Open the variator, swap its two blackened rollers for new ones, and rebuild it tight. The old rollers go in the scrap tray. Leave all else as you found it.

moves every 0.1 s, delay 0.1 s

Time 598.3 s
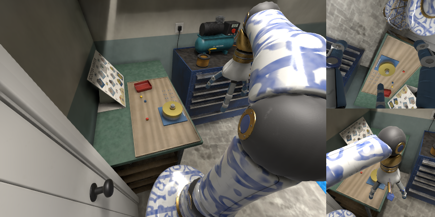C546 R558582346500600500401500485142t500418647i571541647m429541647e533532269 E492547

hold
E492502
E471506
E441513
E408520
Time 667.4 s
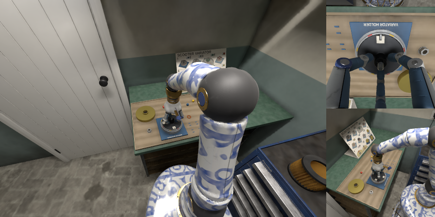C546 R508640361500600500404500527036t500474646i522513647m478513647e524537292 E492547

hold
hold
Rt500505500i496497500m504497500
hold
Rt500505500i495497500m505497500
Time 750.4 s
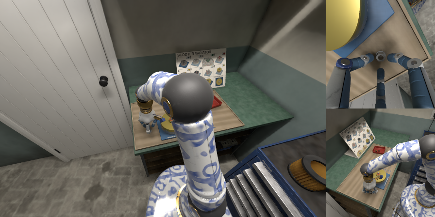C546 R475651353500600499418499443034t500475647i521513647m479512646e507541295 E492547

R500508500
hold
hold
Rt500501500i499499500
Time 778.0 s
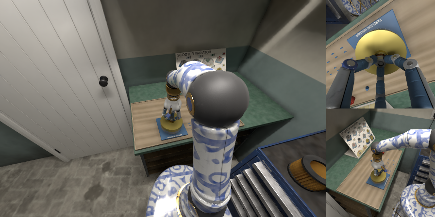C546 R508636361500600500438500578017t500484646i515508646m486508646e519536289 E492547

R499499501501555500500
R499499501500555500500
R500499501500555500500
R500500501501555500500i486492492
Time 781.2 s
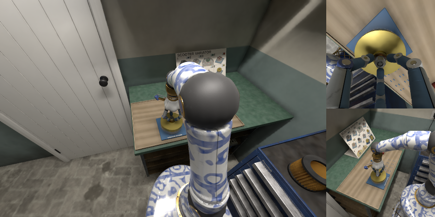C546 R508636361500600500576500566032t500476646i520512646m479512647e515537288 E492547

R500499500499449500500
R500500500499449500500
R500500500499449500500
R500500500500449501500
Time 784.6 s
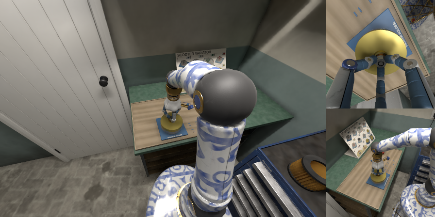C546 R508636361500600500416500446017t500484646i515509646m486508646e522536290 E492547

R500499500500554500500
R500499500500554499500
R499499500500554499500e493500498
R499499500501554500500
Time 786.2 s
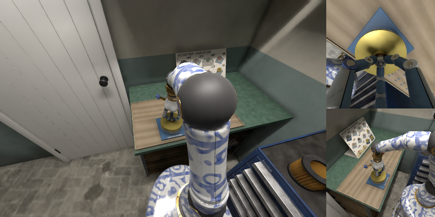C546 R507636361500600500592500540017t500484646i515509646m485508646e514537288 E492547

R500500500500507500500t500499500i501501500m499500500
R500500500500492500500t500498499i502502499m499500499
R500500500500485500500i502502499m498500499
R500500500500483500500t500495500i504502500m496503499
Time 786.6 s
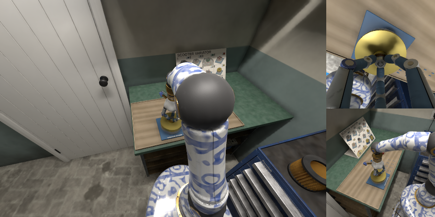C546 R507636361500600500598500522022t500481646i516509646m483509647e513537288 E492547

R500500500500483500500m496503500
R500500500500484500500t500497501m497502501
R500500500500484500500m499501501
R500500500500484500500i501501501
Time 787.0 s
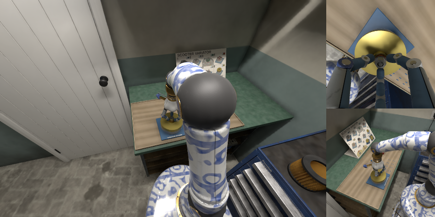C546 R507636361500600500589500546030t500477646i520511646m479512646e514537288 E492547

R500500500500484500500
R501500500500484500500
R500500500500483500500
R500499500500483500500
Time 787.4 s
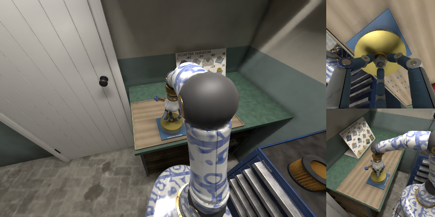C546 R508636361500600500575500566032t500476647i521512647m479512647e515537288 E492547

R500499500500484500500
R500500500499476500500
R500501500499463500500
R500500500500454500500
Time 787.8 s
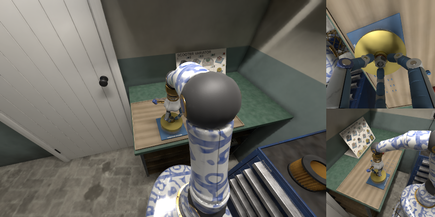C546 R507636361500600500552500586032t500476647i521512647m479512647e516537289 E492547

R500500499500452501500
R500500499499451500500
R500500500500450500500
R500500501500455500500t500505500i495497500m505497500
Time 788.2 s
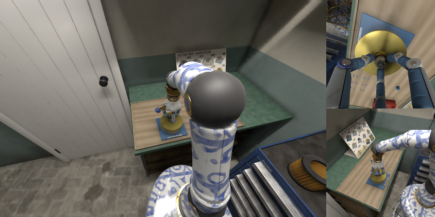C546 R507636361500600500483500598032t500476647i521512647m479512647e518537289 E492547

R500500500500465500500
R500500500500477500500t500505500i495497500m505497500
R500499500500490500500t500505500i495497500m505497500
Rt500500499i495497500m505497500
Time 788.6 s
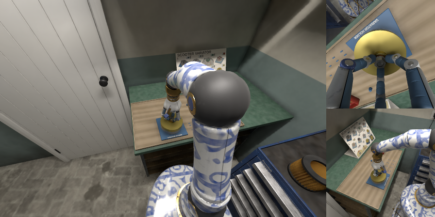C546 R507637361500600500434500575022t500481647i516510647m483509647e519536289 E492547

Rt500499499i495497499m501500499
Rt500506497i494496496m507496496
R500500500500506500500t500518492i481489487m520489487
R501500500500517500500t500528485i470483476m531482476
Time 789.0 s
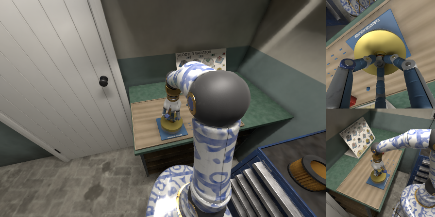C546 R507636361500600500434500575018t500481646i514508647m485509647e519536289 E492547

R500500500500524500500t500532480i464480468m536478468
R500500500500526500500
R500500500500527500500t500532479i463480466m536476466
R500499500500527500500t500535475i459478460m539474460e494501499
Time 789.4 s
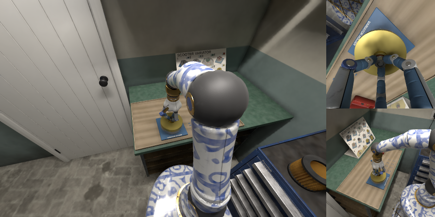C546 R507636361500600500464500593015t500484646i513506646m488509646e519537289 E492547

R499500500500526500500t500531479i463481467m535476467
R499500500500526500500t500533477i460480463m537475463
R500500500500526500500t500537472i458478456m540473456
R499500500500527500500t500539469i455477450m542471450
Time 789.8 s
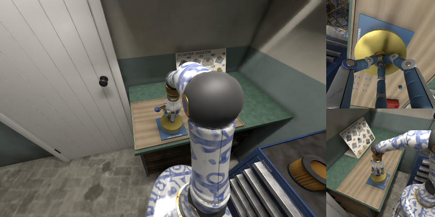C546 R507636361500600500503500600015t500484646i514506646m488510646e517537289 E492547

R499500500500527500500i454478449
R499499500500527500500m541470450
R499499500500523500500
R499500500499516500500
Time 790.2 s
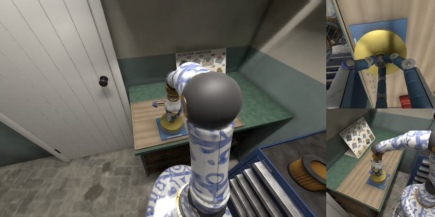C546 R508636361500600501541499591016t500484646i515505646m489511646e516537288 E492547

R499500500499511500500
R500500500500497500500i452480449m538468450
hold
hold
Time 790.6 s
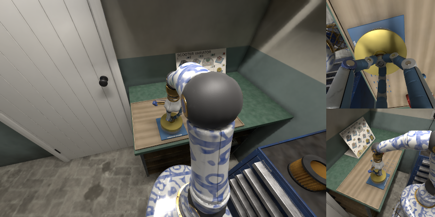C546 R508636361500600501546499589015t500484645i516504646m490511646e516537288 E492547

Rt501539469i452481448m538468450
hold
R499500500500498500500
R499500500500490500500
R500500500499486500500t501528482i462484468m532474468
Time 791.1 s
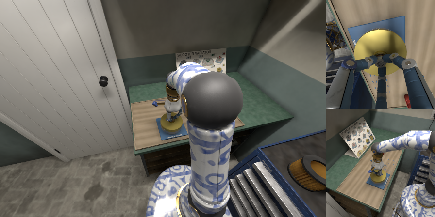C546 R508636361500600501544499590015t500484645i515505646m489510646e516537288 E492547

R500500500499491500500t500507497i490496495m509493495
Rt500499500i501499500m501502500
Rt500499500i502499500m501502500
Rt500498500i502499500m500502500
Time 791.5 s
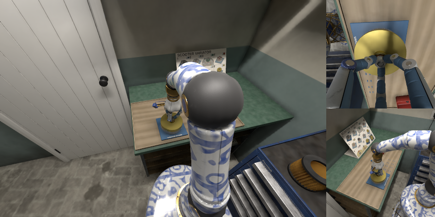C546 R508636361500600501531499595018t500483646i515507646m487510646e516537288 E492547

R500500500i502500499m499501499
Rt500494500i506504500m494503500
Rt500493500i506506500m492502500
Rt500496500i503505500
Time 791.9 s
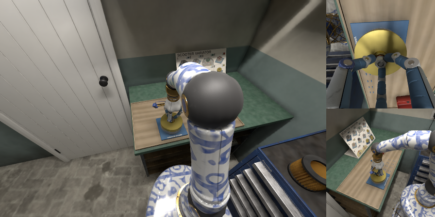C546 R508636361500600501532499595027t500478646i520508646m484513646e516537288 E492547

Rm496500500
R500496500m499499500
R500487500
R502477500t500495500i504503500m496502500
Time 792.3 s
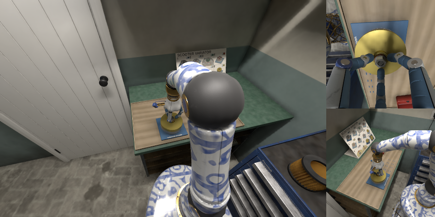C546 R508635361500600501532499595034t500475646i522512646m479513646e517537288 E492547

R508471500500502500500t500489500i509506500m491505500
R516469501499504500500t500485500i513508500m486507500
R525470501499506500500t500483500i515509500m484509500
R533471502499506500500t500487500i512507500m487507500
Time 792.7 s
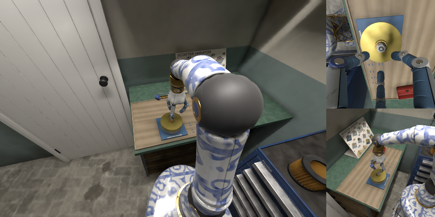C546 R513622361500600500535500594057t500463646i532518646m469518647e520535284 E492547

R538473502499506500500
R536477502500506500500
R530482501500505499500
R522488500499504499500
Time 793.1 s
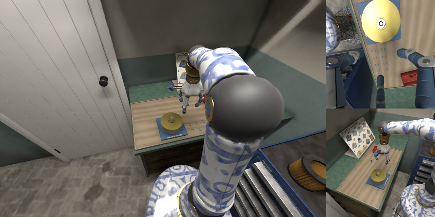C546 R528611362499600500544500590079t500452646i541523646m459524646e525534282 E492547

R511495501
R503499501
hold
hold
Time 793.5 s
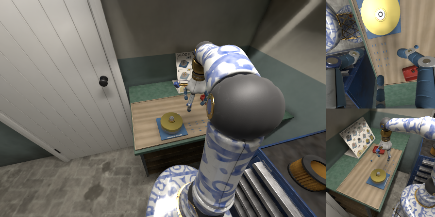C546 R533609362500600499546500589079t500452646i541524646m458524646e526534282 E492547

R500500500
hold
hold
hold
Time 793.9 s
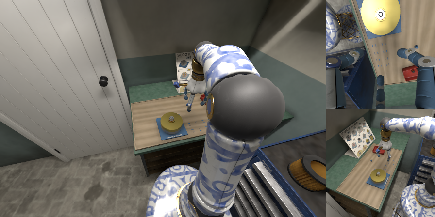C546 R533609362500600499546500589079t500452646i541524646m458524646e526534282 E492547

hold
hold
hold
hold
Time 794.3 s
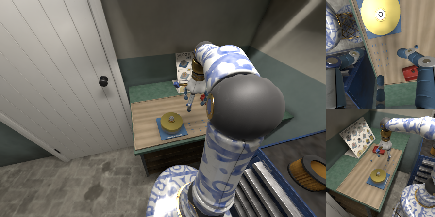C546 R533609362500600499546500589079t500452646i541524646m458524646e526534282 E492547

done
